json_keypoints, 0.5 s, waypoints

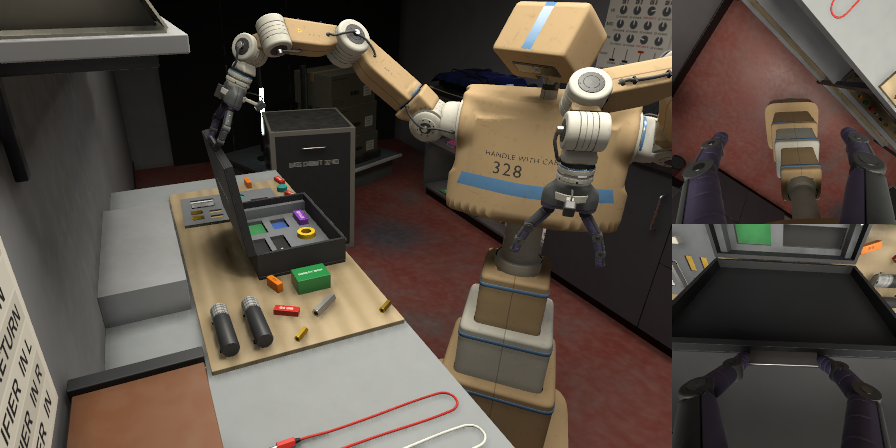R 339 -756 340, 34 -33 -88, 70 71 0, 74, tips 0 -46 146, 0 44 147. L 406 59 228, 0 0 -100, 0 -100 0, 126, tips 0 75 146, 0 -74 147. Base. Camera 1297 -17 686, -82 -35 -45, -39 92 -1
{"right": {"points": [298.5, -716.5, 445.9, 305.8, -789.3, 339.8, 371.7, -722.4, 340.0], "thumb": [0.0, -46.4, 146.3], "index": [0.0, 44.1, 146.6]}, "left": {"points": [406.2, 58.4, 347.9, 406.0, -14.4, 227.8, 406.1, 131.7, 228.1], "thumb": [0.0, 74.6, 146.0], "index": [0.0, -74.0, 146.6]}, "base": [0.0, 0.0, 0.000]}

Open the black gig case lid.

{"right": {"points": [314.7, -734.2, 437.6, 329.6, -804.3, 333.6, 385.4, -748.0, 333.8], "thumb": [0.0, -29.1, 144.6], "index": [0.0, 13.2, 140.7]}, "left": {"points": [405.5, 58.6, 348.3, 405.3, -14.1, 228.1, 405.4, 132.0, 228.5]}, "base": [0.1, 0.2, 0.000]}
